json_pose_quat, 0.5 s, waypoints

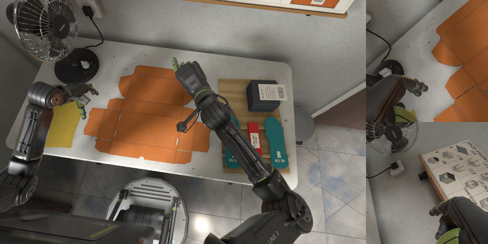R 559 -148 239, 70 11 -71, 47 68 56, 72, tips 15 -12 123, 15 105 124, 6 44 75, -10 40 66, -22 39 60. L 464 228 87, -15 1 -99, -99 1 15, 96, tips 15 12 123, 24 -105 124, 6 -106 125, -10 -40 66, -21 -39 60. Base. Camera 173 -187 809, 35 4 -94, 14 -99 1
{"right": {"position": [0.559, -0.148, 0.239], "rotation": [0.327, 0.346, 0.857, 0.195], "gripper": 0.072, "thumb": [0.015, -0.012, 0.123], "index": [0.015, 0.105, 0.124], "middle": [0.006, 0.044, 0.075], "ring": [-0.010, 0.040, 0.066], "little": [-0.022, 0.039, 0.060]}, "left": {"position": [0.464, 0.228, 0.087], "rotation": [0.052, 0.701, -0.709, -0.055], "gripper": 0.096, "thumb": [0.015, 0.012, 0.123], "index": [0.024, -0.105, 0.124], "middle": [0.006, -0.106, 0.125], "ring": [-0.010, -0.040, 0.066], "little": [-0.021, -0.039, 0.060]}, "base": [0.000, 0.000, 0.000]}

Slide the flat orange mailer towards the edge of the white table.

{"right": {"position": [0.512, -0.195, 0.132], "rotation": [0.064, 0.569, 0.816, 0.073], "index": [0.016, 0.106, 0.124], "middle": [0.006, 0.044, 0.074], "ring": [-0.010, 0.041, 0.066], "little": [-0.021, 0.039, 0.060]}, "left": {"position": [0.465, 0.227, 0.087], "rotation": [0.052, 0.701, -0.710, -0.053], "index": [0.023, -0.106, 0.124]}}
